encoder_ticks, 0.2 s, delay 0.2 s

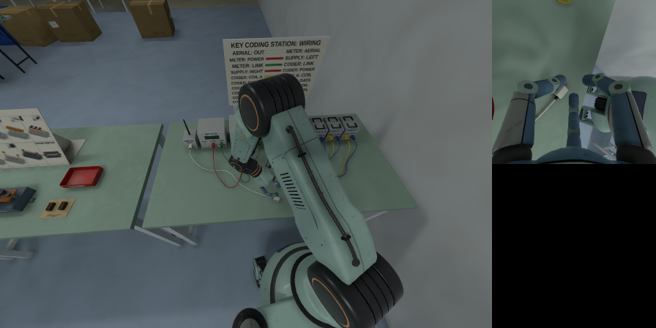R joints -18 49 110 143 -61 51, 326 -18 69, -36 -65 -67, -92 15 36, 30, tips 0 -23 146, 20 12 146, -20 11 146. Torso joints 307. Base. Head -11 56. Camera 39 195 768, 54 -11 -83, -19 -98 0
1841,2610,3302,3676,1357,2629,30,0,-23,146,20,12,146,-20,11,146,307,0,0,2048,1920,2689

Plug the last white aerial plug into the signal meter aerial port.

1846,2624,3307,3667,1375,2641,30,0,-23,146,20,12,146,-20,11,146,307,0,0,2048,1920,2689
